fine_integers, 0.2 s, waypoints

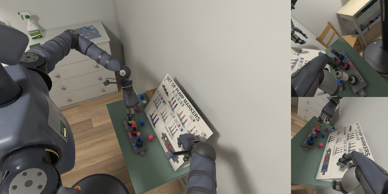R 519 -156 202, 0 0 -100, 34 94 0, 45, tips 15 16 124, 23 77 125, 6 77 125, -10 40 66, -22 40 60. L 406 205 125, -1 1 -100, 11 99 1, 36, tips 15 -21 124, 24 -72 125, 6 -71 125, -10 -41 64, -22 -39 59. Camera 243 -423 929, 26 63 -73, 91 -41 -3
51886,-15629,20245,5411,30910,-3,4547,1493,1631,12424,2345,7674,12535,641,7682,12537,-962,4044,6553,-2160,3951,5951,40576,20477,12517,-1777,-31266,-107,3581,1482,-2112,12378,2415,-7239,12534,585,-7148,12492,-989,-4091,6424,-2164,-3931,5919

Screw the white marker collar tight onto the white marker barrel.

51895,-15651,20249,5411,30904,-5,4546,1500,1641,12425,2390,7649,12531,636,7670,12528,-961,4039,6521,-2121,3947,5891,40560,20337,12604,2873,-31293,-29,3610,1490,-2117,12379,2414,-7233,12536,583,-7153,12489,-989,-4091,6563,-2140,-3945,5952
